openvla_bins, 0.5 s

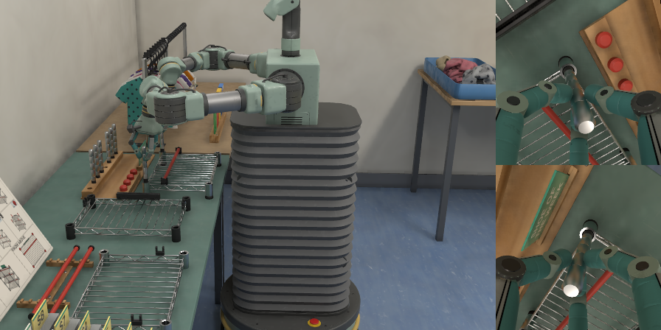R -339 -145 2365, -18 92 34, 98 19 2, 14, tips 0 -16 145, 13 7 144, -13 7 144. L -354 -31 2068, -19 92 35, -98 -20 -2, 14, tips 0 16 145, 14 -7 144, -13 -6 144. Base. Camera 850, 0 -94 -35

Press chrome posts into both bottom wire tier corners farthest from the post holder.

129 127 128 128 128 128 42 128 125 129 131 130 129 124 131 129 128 127 127 128 128 128 52 128 132 130 132 125 130 123 124 130 128 128 128
